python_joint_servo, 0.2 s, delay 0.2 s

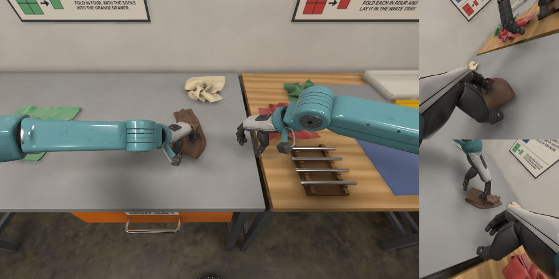R joints 85 47 -87 111 65 -52 24, 510 -124 892, 0 0 -100, 71 71 0, 40, tips 15 19 124, 21 74 125, 4 74 125. L joints 90 37 -105 108 31 -48 70, 542 80 847, 13 -7 -99, -88 45 -15, 55, tips 15 -11 124, 21 -82 125, 4 -82 125. Torso joints 265. Base. Head 0 49. Camera 163 0 1317, 66 0 -75, 0 -100 0
right.servo_j([1.489, 0.828, -1.518, 1.931, 1.127, -0.903, 0.413])
right.gripper.move(0.040)
right.move_thumb(0.015, 0.019, 0.124)
right.move_index(0.021, 0.074, 0.125)
right.move_middle(0.004, 0.074, 0.125)
left.servo_j([1.564, 0.646, -1.828, 1.879, 0.546, -0.832, 1.227])
left.gripper.move(0.055)
left.move_thumb(0.015, -0.011, 0.124)
left.move_index(0.021, -0.082, 0.125)
left.move_middle(0.004, -0.082, 0.125)
torso.move(0.265)
base.move(0.000, 0.000, 0.000)
head.move(0.001, 0.850)

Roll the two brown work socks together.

right.servo_j([1.489, 0.828, -1.518, 1.929, 1.128, -0.902, 0.412])
right.move_thumb(0.015, 0.020, 0.124)
left.servo_j([1.568, 0.617, -1.842, 1.838, 0.602, -0.831, 1.192])
left.move_thumb(0.015, -0.012, 0.124)
